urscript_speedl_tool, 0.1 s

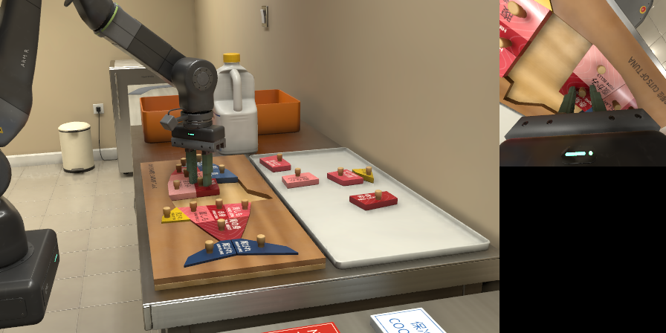R -116 376 1123, 0 100 0, -86 0 50, 27. Base. Camera 417, -1 30 95, 100 2 0

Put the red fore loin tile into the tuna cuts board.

speedl(in_tool([-0.038, -0.037, -0.111, 0.00, 0.03, -0.05]), a=5)
rq_move(193)
set_base([0.000, 0.000, 0.00])
